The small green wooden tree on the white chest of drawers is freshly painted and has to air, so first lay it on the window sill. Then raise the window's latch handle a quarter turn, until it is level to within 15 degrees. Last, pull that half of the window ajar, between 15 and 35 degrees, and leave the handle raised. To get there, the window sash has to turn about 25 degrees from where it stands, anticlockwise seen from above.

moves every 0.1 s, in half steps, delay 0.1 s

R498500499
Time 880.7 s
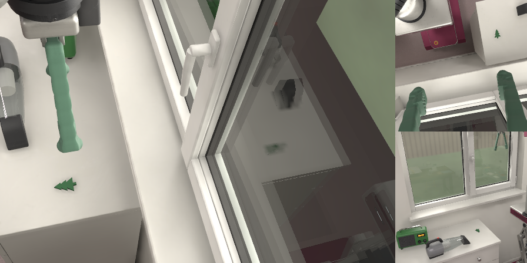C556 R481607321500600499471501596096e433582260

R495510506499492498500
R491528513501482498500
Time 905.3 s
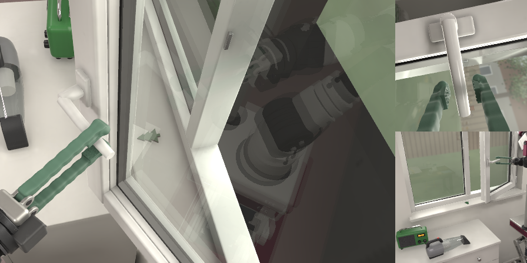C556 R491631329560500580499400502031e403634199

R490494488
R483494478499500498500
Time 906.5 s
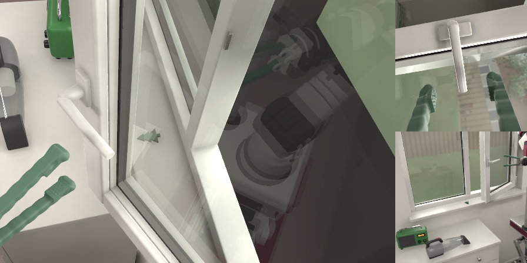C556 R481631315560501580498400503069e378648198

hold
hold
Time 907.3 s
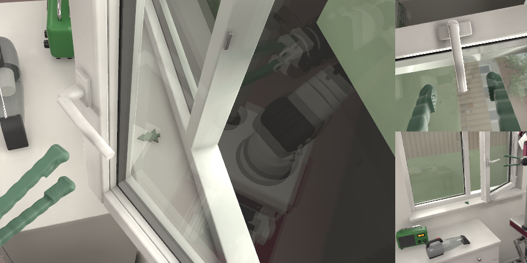C556 R481631315560501580498400503069e377648199

hold
hold
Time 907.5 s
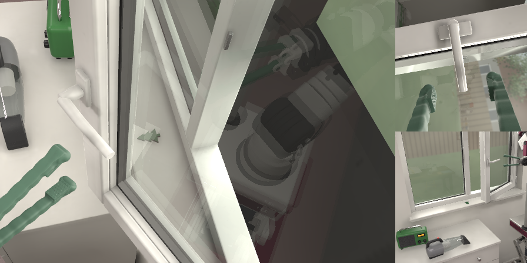C556 R481631315560501580498400503069e377648199

hold
hold
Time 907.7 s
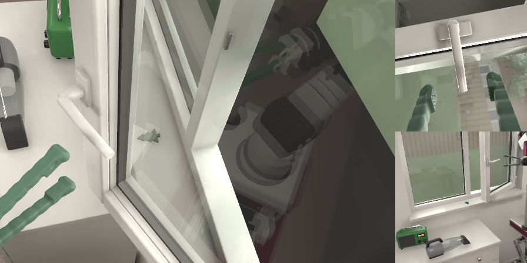C556 R481631315560501580498400503069e377648199

hold
hold
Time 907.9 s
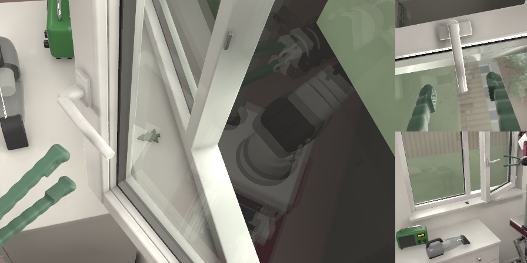C556 R481631315560501580498400503069e377648199

hold
hold
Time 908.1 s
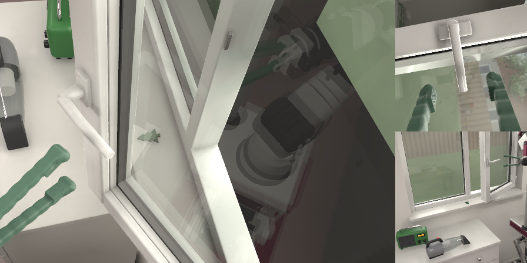C556 R481631315560501580498400503069e377648199

done
